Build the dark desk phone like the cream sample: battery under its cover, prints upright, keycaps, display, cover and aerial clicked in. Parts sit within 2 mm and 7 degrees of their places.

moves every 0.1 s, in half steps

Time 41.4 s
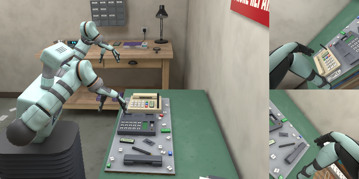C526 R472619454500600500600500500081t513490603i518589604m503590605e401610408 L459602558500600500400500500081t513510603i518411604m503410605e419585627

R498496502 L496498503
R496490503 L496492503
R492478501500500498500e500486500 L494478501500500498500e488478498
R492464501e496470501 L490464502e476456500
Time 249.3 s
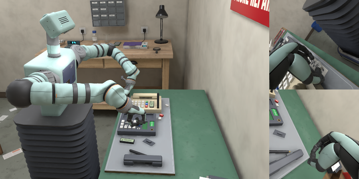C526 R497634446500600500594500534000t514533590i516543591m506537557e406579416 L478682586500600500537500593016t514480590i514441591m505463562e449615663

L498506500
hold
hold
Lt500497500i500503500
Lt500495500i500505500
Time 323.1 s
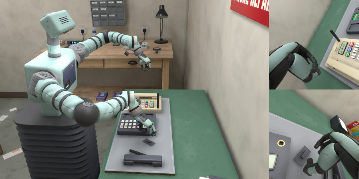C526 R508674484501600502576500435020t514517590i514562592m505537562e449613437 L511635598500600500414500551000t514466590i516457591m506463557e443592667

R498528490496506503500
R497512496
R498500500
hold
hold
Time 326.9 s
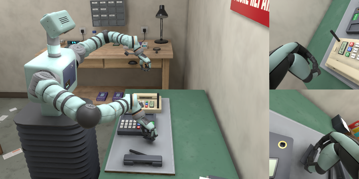C526 R510677485500600500579500439012t514521591i514555592m505538553e450616439 L511635598500600500414500551000t515467590i516457591m506463557e443592667

R502466524502452500500
R504474532502438500500
R502482534504428497500e482490479
R504486532504424499500
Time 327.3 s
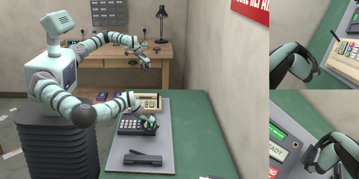C526 R511672492500600502599500483012t514521591i514555592m505538553e446614435 L511635598500600500414500551000t515467590i516457591m506463557e443592667

R504490530504424499500
R504494532504424499500
R504496532504424499500
R504496532504424501500
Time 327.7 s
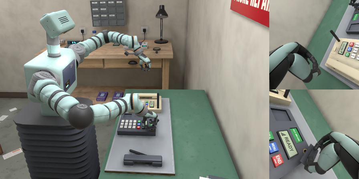C526 R513671498499600503594500534012t514521591i514555592m505538553e445612433 L511635598500600500414500551000t515467590i516457591m506463557e443592667

R504498532504424501500 Lt500498500
R506498531502424502500
R506496531502424502500
R505498536502424502500
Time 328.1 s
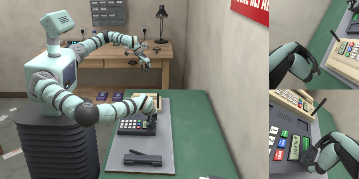C526 R514671506495600503555501584012t514521591i514555592m505538553e449614438 L511635598500600500414500551000t514467590i516457591m506463557e443592667

R505498538502426502500
R505498538502434502500
R503498536500446502500
R501504528500460500500
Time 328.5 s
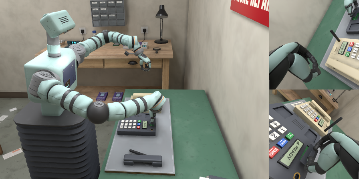C526 R516672514492600501511500599012t514521591i514555592m505538553e457619451 L511635598500600500414500551000t514467590i516457591m506463557e443592667

R499514516500478500500
R497514507500492500500
R498506498
hold
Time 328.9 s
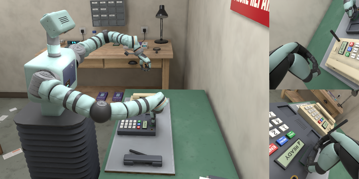C526 R516675516492600501504500600012t514521591i514555592m505538553e459622456 L511635598500600500414500551000t514467590i516457591m506463557e443592667

R498498498
hold
R496500499
R496504499500504498500
R496504499 Li501501500
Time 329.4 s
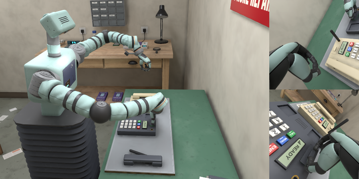C526 R516675516492600501506500600012t514521591i514555592m505538553e458622455 L511635598500600500414500551000t514467590i516457591m506463557e443592667

R496502499500502500500
R498500498
R498500498
hold
